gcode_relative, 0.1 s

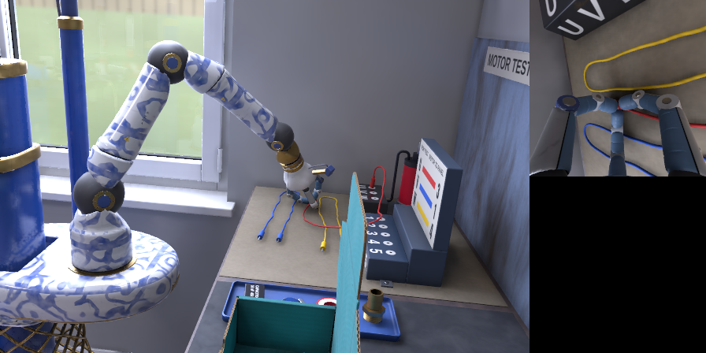R 550 299 7, 40 41 -82, -57 -59 -57, 6, tips 0 -9 130, 11 4 133, -11 6 134. Base. Camera 530 -1001 496, -9 95 -31, 99 11 6

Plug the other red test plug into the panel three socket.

G91 G1 X-0.7 Y0.2 Z5.0 A0.0 B0.0 C0.0 S0.0
M100 (thumb) 0.0 1.4 -0.7
M100 (index) -1.8 -0.2 -0.9
M100 (middle) 1.3 -1.1 -1.0
